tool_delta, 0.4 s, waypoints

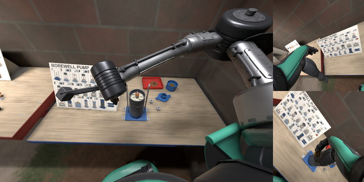R -82 314 249, 6 100 5, -29 -3 96, 16, tips 14 29 124, 24 59 125, 7 63 125, -10 42 56, -22 42 51. L -361 99 186, 0 100 0, 34 0 -94, 96, tips 15 12 123, 21 -106 124, 4 -106 125, -13 -107 122, -28 -104 102. Base. Head -20 40. Camera 1309, 3 72 69, 100 -4 0

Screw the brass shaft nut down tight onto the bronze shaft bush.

R472510453495502420486t502526491i498489496m499486494r501499501l501499501 L501501500500500500500 B499500500 E501499
